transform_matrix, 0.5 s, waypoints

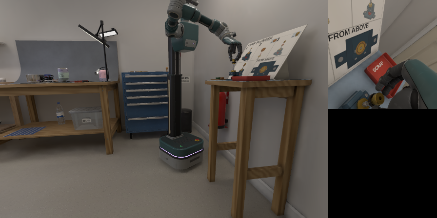R 585 -89 993, 0 1 -100, 98 -19 0, 24, tips 14 28 125, 23 67 126, 6 67 126, -10 41 59, -22 40 54. Base. Camera 1120 -1022 884, -79 57 -20, 59 81 -2
matrix: 0.193 0.981 0.002 0.585 0.981 -0.193 0.011 -0.089 0.011 0.000 -1.000 0.993; gripper: 0.024; thumb: 0.014 0.028 0.125; index: 0.023 0.067 0.126; middle: 0.006 0.067 0.126; ring: -0.010 0.041 0.059; little: -0.022 0.040 0.054
base: 0.000 0.000 0.000

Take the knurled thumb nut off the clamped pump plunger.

matrix: 0.962 0.272 0.004 0.588 0.272 -0.962 0.009 -0.088 0.006 -0.008 -1.000 0.993; gripper: 0.025; thumb: 0.014 0.027 0.124; ring: -0.010 0.039 0.065; little: -0.022 0.040 0.056
